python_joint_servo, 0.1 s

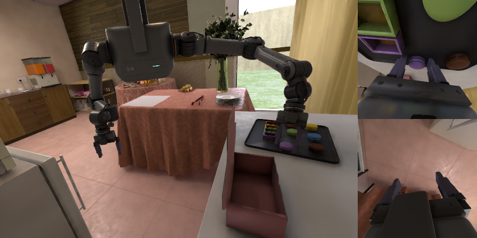R joints -34 23 -24 132 61 -95 -28, 197 -253 728, 0 0 -100, 0 -100 0, 94. L joints 53 76 -72 77 -50 17 46, 503 515 824, 35 -36 -87, 72 69 0, 54. Torso joints 387. Base. Camera 994 71 1184, -93 8 -37, 13 99 -11
right.servo_j([-0.592, 0.398, -0.411, 2.308, 1.059, -1.653, -0.497])
right.gripper.move(0.094)
left.servo_j([0.927, 1.325, -1.248, 1.349, -0.873, 0.302, 0.796])
left.gripper.move(0.054)
torso.move(0.387)
base.move(0.000, 0.000, 0.000)

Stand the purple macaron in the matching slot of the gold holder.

left.servo_j([0.926, 1.326, -1.248, 1.350, -0.870, 0.302, 0.796])
left.gripper.move(0.043)
